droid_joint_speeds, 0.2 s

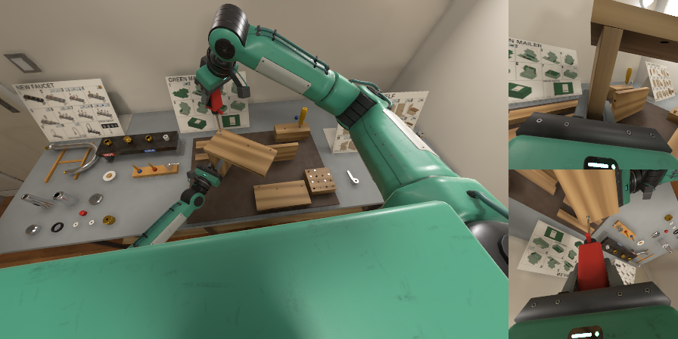R joints 76 17 -62 101 64 -90 30, 606 53 435, 35 36 -86, -71 70 0, 42. L joints 6 28 -42 98 50 14 153, 577 73 154, 81 -57 11, -57 -82 -4, 18. Torso joints 846. Base. Head -9 58. Camera 120 -10 762, 52 -8 -85, -15 -99 0

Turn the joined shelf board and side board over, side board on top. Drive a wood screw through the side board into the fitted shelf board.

[0.00, 0.00, 0.00, 0.00, 0.00, 0.00, 0.00, 0.71, 0.00, 0.00, 0.00, 0.00, 0.00, 0.00, 0.00, 1.00, 0.000, 0.000, 0.000, 0.00, 0.00, 0.00]
